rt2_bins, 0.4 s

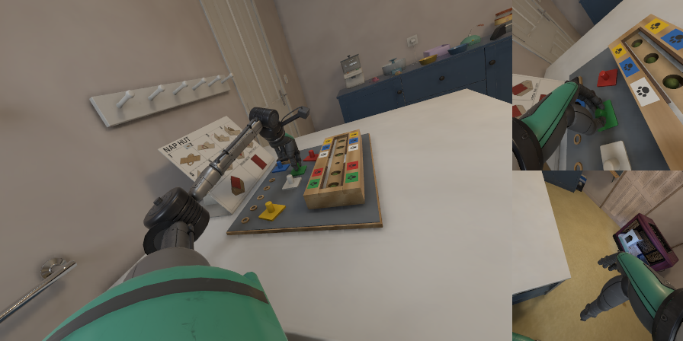R 475 -43 259, 0 0 -100, 100 0 0, 96, tips 15 -12 123, 21 106 124, 4 106 125, -13 107 122, -28 104 102. L 482 721 39, -1 0 -100, -58 -82 0, 11, tips 15 -32 124, 24 -58 126, 6 -57 125, -10 -40 65, -21 -39 59. Base. Head 72 11. Camera 217 89 291, 20 93 -30, 87 -31 -38

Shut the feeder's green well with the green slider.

0 128 128 128 128 128 128 0 128 128 128 128 128 128 128 128 128 128 128 128 128 128 128 128 127 143 128 128 128 255 128 128 129 128 128 128 128 128 128 128 128 126 128 128 126 128 128 128 128 128
